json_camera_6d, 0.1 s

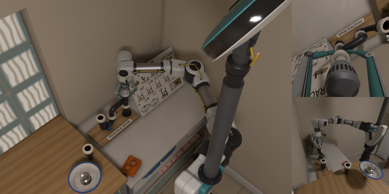R -124 -12 1717, -4 64 77, -97 -22 13, 38, tips 0 -25 198, 22 13 198, -22 13 198. Base. Camera 1522, 0 -64 -77
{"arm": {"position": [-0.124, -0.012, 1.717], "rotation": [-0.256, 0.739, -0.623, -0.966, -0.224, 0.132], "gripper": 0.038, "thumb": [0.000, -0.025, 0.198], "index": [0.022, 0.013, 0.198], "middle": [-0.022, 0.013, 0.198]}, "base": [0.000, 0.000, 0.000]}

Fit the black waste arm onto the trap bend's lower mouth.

{"arm": {"position": [-0.125, -0.011, 1.718], "rotation": [-0.254, 0.738, -0.625, -0.966, -0.221, 0.132], "gripper": 0.026, "thumb": [0.000, -0.026, 0.198], "index": [0.023, 0.014, 0.198], "middle": [-0.022, 0.014, 0.198]}, "base": [0.000, 0.000, 0.000]}
